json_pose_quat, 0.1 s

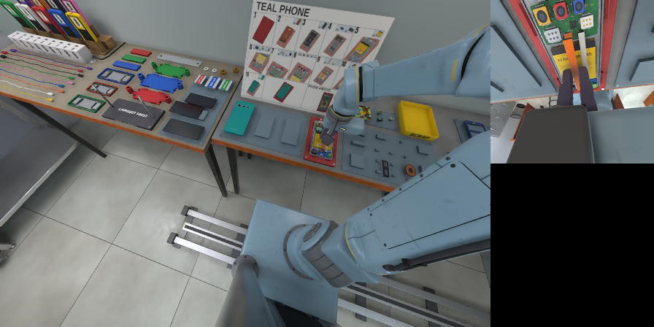R 403 54 863, 0 0 -100, 1 -100 0, 10. Base. Camera 0 204 1309, 44 14 -89, 31 -95 0
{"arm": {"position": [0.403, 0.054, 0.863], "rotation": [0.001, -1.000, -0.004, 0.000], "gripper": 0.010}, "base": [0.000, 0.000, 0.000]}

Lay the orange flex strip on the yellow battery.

{"arm": {"position": [0.403, 0.054, 0.856], "rotation": [0.000, -1.000, -0.004, 0.004], "gripper": 0.008}}
